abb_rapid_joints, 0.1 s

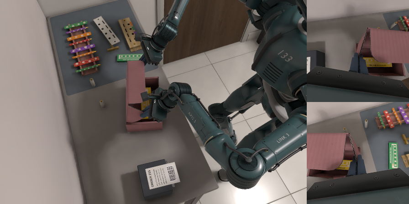R joints 96 41 -105 103 59 -59 61, 574 -147 159, 58 10 -81, 22 -97 3, 2. L joints 93 32 -100 102 56 -65 68, 570 88 165, 59 -9 -80, -19 -98 -3, 2. Torso joints 410. Base. Camera 550 532 1023, -2 -50 -87, -100 9 -3
T_ROB_R: MoveAbsJ [95.9,41.1,-104.7,103.4,59.1,-58.5,60.6], vmax, fine, tool0;
T_ROB_R: g_MoveTo 2.1;
T_ROB_L: MoveAbsJ [93.0,32.3,-99.8,101.7,56.1,-65.5,67.6], vmax, fine, tool0;
T_ROB_L: g_MoveTo 2.3;
Set_torso [410.3];
Set_base [0.0,0.0,0.0];

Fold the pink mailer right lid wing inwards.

T_ROB_R: MoveAbsJ [94.3,39.1,-104.4,106.1,51.1,-63.8,74.9], vmax, fine, tool0;
T_ROB_R: g_MoveTo 3.4;
T_ROB_L: MoveAbsJ [92.9,29.4,-101.5,103.6,50.0,-70.1,81.4], vmax, fine, tool0;
T_ROB_L: g_MoveTo 4.1;
Set_torso [408.7];
Set_base [0.2,0.1,0.0];
